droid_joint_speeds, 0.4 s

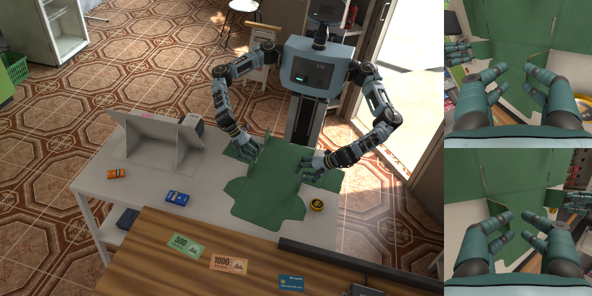R joints 72 41 -76 74 113 -68 -65, 564 -114 945, 1 65 -76, 2 76 66, 11, tips 18 -14 128, 19 13 128, -19 13 128, -19 -14 128. L joints 70 37 -70 69 110 -73 -67, 570 110 946, -2 -66 -76, 1 75 -66, 22, tips 19 15 129, 19 -23 131, -19 -23 131, -19 15 129. Torso joints 702. Base. Camera 1630 185 2022, -67 -28 -68, -41 91 2

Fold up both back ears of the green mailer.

[-0.01, -0.04, -0.01, 0.01, -0.05, 0.03, 0.04, 0.80, 0.000, -0.016, 0.005, 0.000, 0.020, 0.008, 0.000, 0.020, 0.008, 0.000, -0.022, 0.007, -0.02, -0.05, 0.00, -0.01, -0.03, 0.03, 0.02, 0.73, 0.000, 0.015, 0.000, 0.000, 0.000, 0.000, 0.000, 0.000, 0.000, 0.000, 0.016, 0.005, 0.000, 0.000, 0.000, 0.000]
